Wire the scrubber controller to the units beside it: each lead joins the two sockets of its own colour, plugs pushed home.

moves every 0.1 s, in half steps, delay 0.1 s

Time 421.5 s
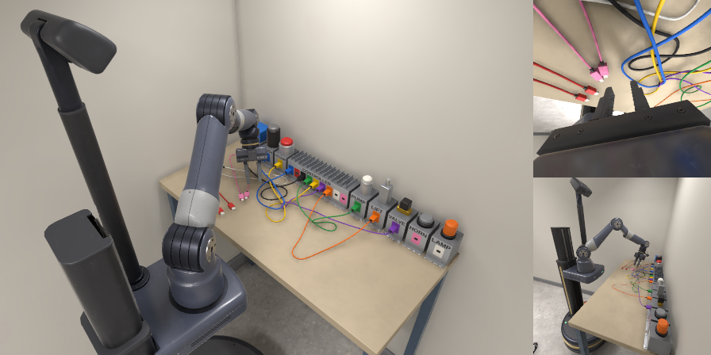C536 R480714536502590457600500506032e461619490

R474502510502518499500
R489500502500508500500
hold
hold
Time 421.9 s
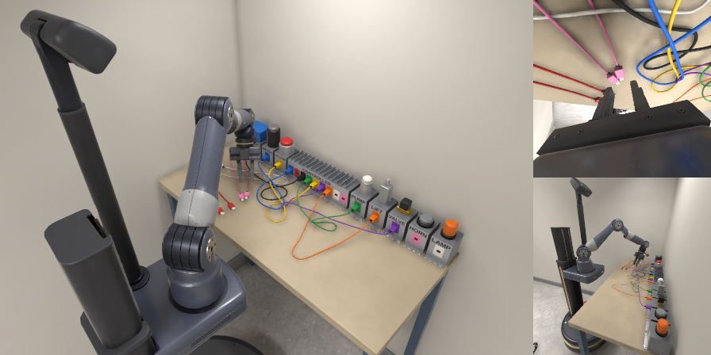C536 R476714537499590457600500497032e460620491

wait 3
R502498496
hold
R502498496
hold
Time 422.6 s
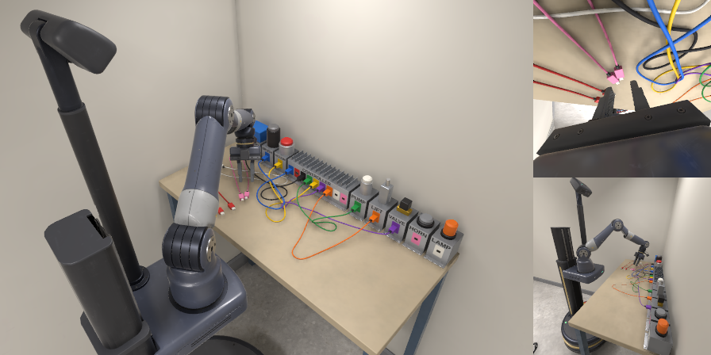C536 R476714537499590457600500497032e460620491

hold
R500502506500502500484
R500506516501506502500
R502520520503508500500
R502536517502508499500
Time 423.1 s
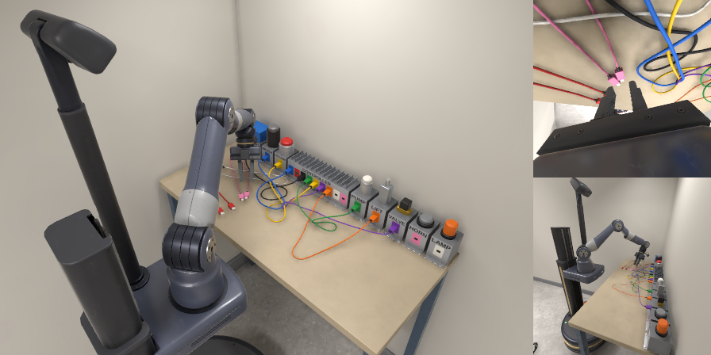C536 R476715540497591458600500495019e461623493

R501548510
R500550503
R500538497501500502500
R499524496501500502514
